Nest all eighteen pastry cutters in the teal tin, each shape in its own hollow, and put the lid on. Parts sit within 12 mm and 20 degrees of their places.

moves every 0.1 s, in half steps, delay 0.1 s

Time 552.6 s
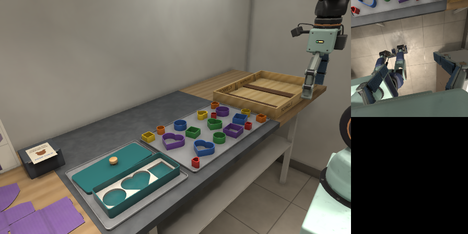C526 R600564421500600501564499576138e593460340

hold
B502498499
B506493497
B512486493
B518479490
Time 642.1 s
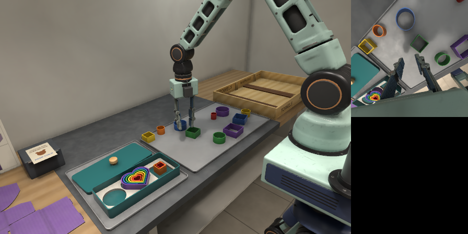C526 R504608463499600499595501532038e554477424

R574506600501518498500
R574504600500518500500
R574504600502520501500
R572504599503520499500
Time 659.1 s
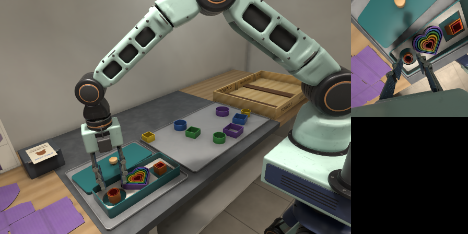C526 R447609384500600500593500537047e521492393

R594492592499504497500
R595496592499504497500
R595500590501504498500
R596502591501506498500
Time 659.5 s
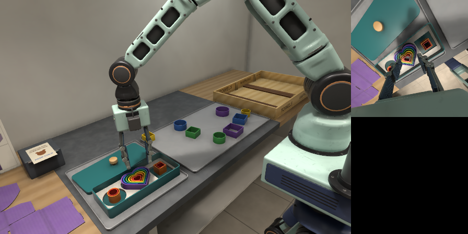C526 R465606403499600500594501535054e534481401

R595504590
R593504589498504499500
R595504592499504497500
R595502590501504498500
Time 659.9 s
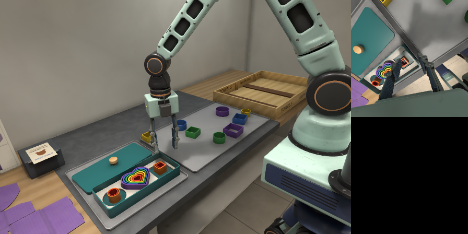C526 R486607423499600500595501532054e546474408

R593502589501506498500
R593502589501506498500
R594504592500504500500
R595504590500504500500e544496537
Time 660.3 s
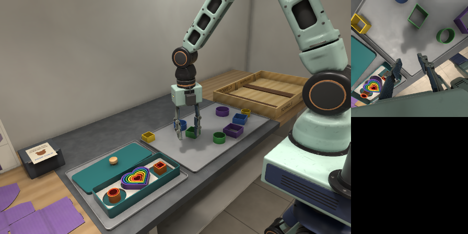C526 R506607443500600500596500528054e557471414

R595504590501504498500e544500537
R595504590501504498500e539504534
R593504589501504498500e536506535
R594502591501506498500
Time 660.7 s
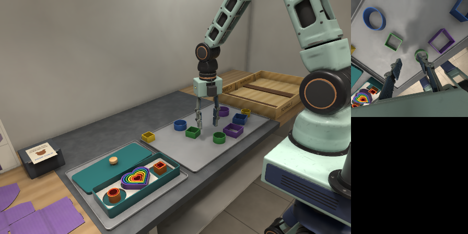C526 R529608465500600500597501525054e569471424

R594502591
R593504589500504500500
R593504589500506500500
R593504589
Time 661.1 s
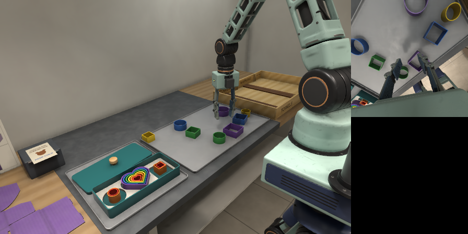C526 R547609483500600499597501522054e575474431

R593504589503504499500
R589504587503504499500
R577504575503504499500
R562508561501504498500
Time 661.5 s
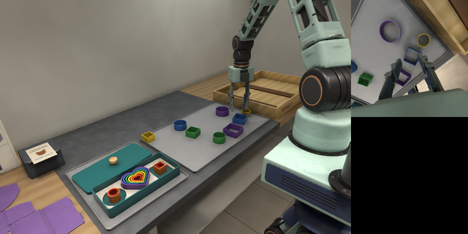C526 R567610502500600499598501519054e583479441

R541510540
R523512522
R509508509503502499500
hold
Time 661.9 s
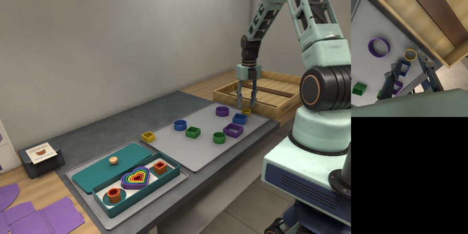C526 R577612512500600499598500517054e587484447

hold
hold
R502508505
R502518510
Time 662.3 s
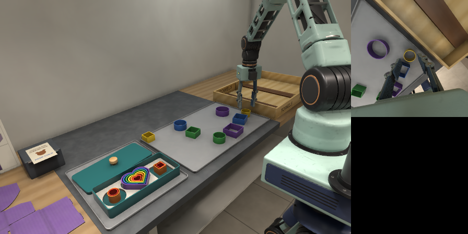C526 R578612512500600500599500516054e587484447

R501524507
R501524503
R500524500
R500522500
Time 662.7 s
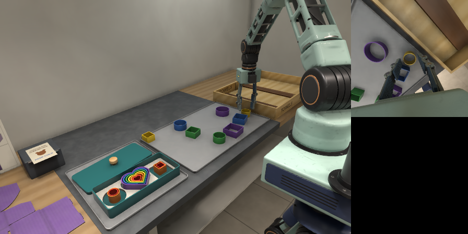C526 R578617514500600500599500516054e587488450

R500518500
R500512500500500500482
R500508500
R500504500
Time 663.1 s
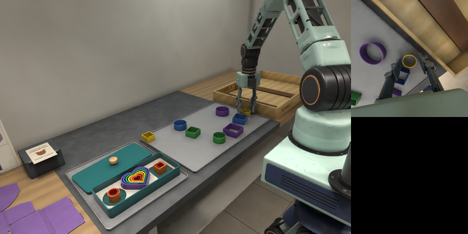C526 R578621514500600500599500516054e586489452

hold
hold
hold
hold
R500484500500500500490
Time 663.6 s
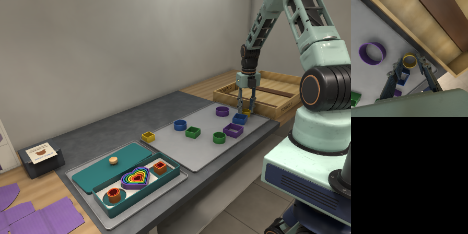C526 R578621514500600500599500516043e586489452

R500462500
R497434496
R488422488
R455438459
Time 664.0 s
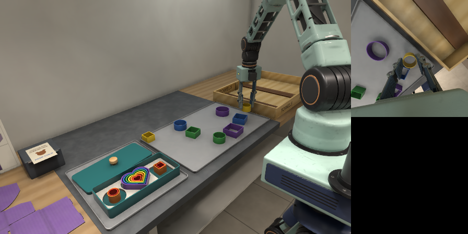C526 R578611513500600501599500516043e587485448

R423466425498502499500
R405486408
R402494404500502500500
R403500407499504502500
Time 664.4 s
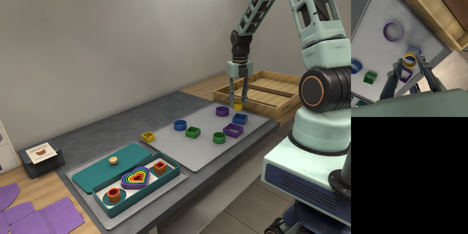C526 R561604497501600501599499515043e581476436

R405500408e473482460
R405500408497502501500
R405500408497502501500
R403500407
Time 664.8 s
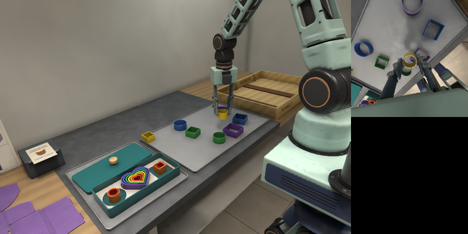C526 R537604474500600500599500513043e571470423

R406500409500502500500
R406500409500504500500
R406500409
R405500408497502501500
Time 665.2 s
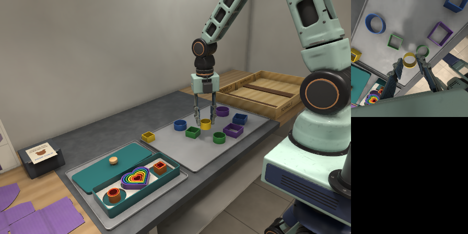C526 R519604456501600501599499511043e565469417

R403500407499502502500
R402500409499504502500
R403502407
R405502410499502502500
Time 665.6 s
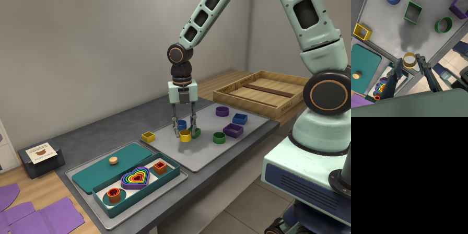C526 R498604435500600500600500509043e555471411

R405500408500502500500
R403500407500502500500
R403500407499502502500e445528476
R403500407499502502500e445532476
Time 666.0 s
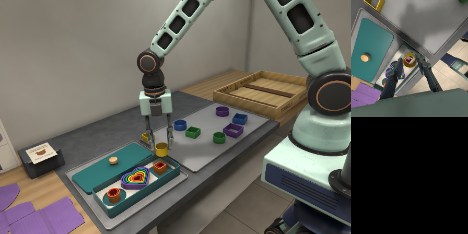C526 R477604414501600500600499507043e543475404

R405500410499502502500
R405504410499504502500
R407510411
R419518424501502503500
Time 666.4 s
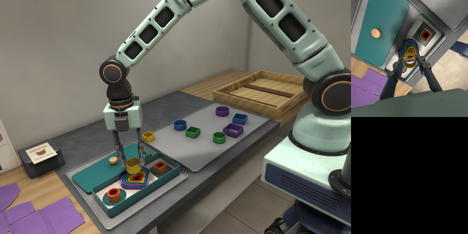C526 R457605394501600500600499505043e530484397

R436524438
R462526464
R481524484499502502500
R494514495
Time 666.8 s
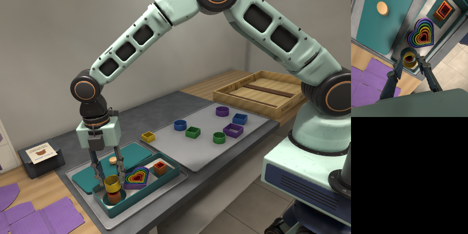C526 R445610383501600500600499504043e520494390

hold
hold
hold
R502504501
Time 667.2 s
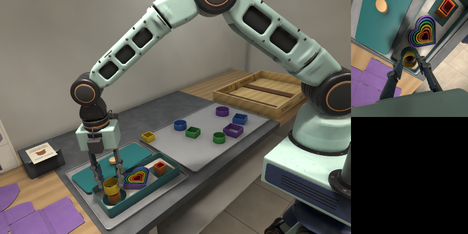C526 R445611382500600500600500503043e519495390

R502510501
R502518501
R500524500
R500528500
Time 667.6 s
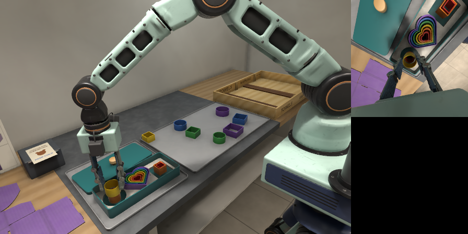C526 R445614382500600500600500503043e518495390

R500530500
R500526500
R500520500
hold
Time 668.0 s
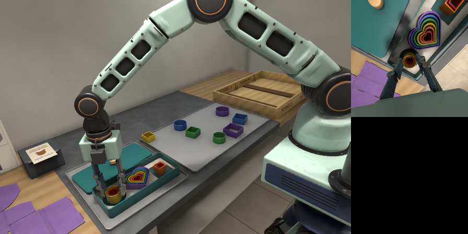C526 R445620382500600500600500503043e516499390

R499502502
hold
hold
R500502500500500500511
hold
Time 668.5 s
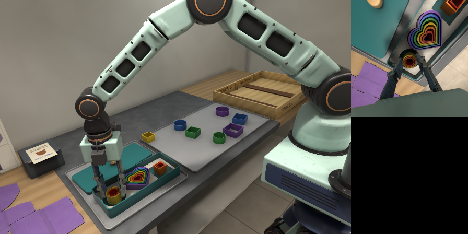C526 R445620382500600500600500503043e516499390

hold
hold
R500488500
R500472500
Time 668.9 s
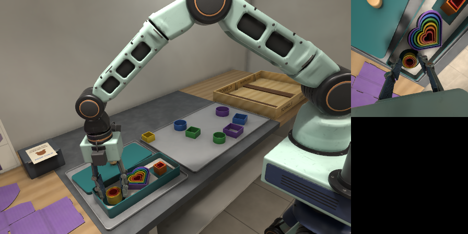C526 R445620382500600500600500503054e516499390

R505450504500500500510
R516434512500502500500
R540436532
R575460560
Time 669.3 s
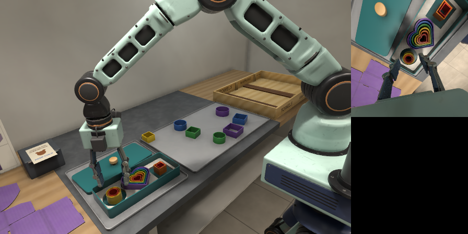C526 R447609384499600500600501502064e520493391

R598482582e566440543
R606496589e567448545
R603502585499502497500
R607508587
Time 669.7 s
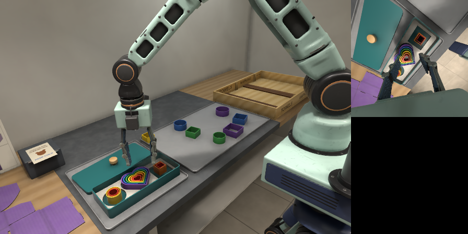C526 R468605402499600500600501502064e534480398

R605508586
R603510585
R603510585501502498500
R604510583
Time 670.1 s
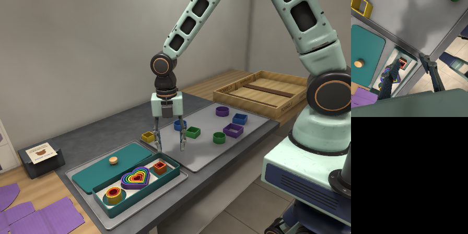C526 R493607423500600500600500501064e550472407

R604508583
R605508586500502500500
R602508584
R603506585
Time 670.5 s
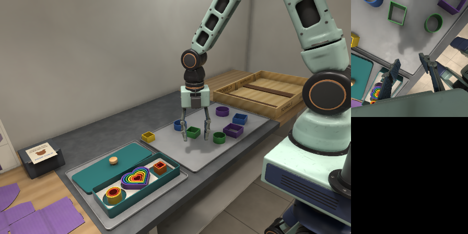C526 R513609440499600500600501500064e558469411

R592504577
R580506565
R561510549501502498500
R538514532
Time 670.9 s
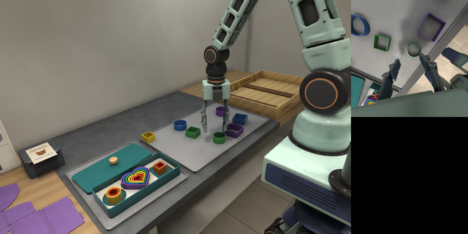C526 R534611457499600500600501500064e568469419

R519512516
R506506505501500498500
hold
hold
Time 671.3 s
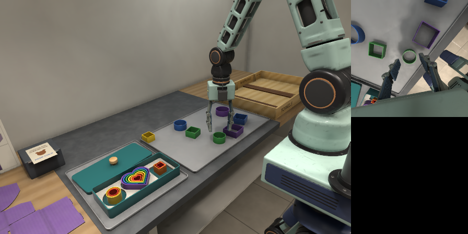C526 R536612459500600500600500499064e568470420

R500508500
R500518500
R500526500
R498530499
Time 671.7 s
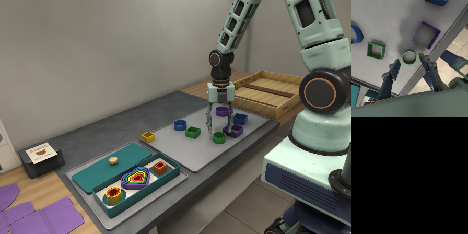C526 R536616459500600500600500499064e566471423

R500530500
R500526500500500500480
R500514500
R500506500
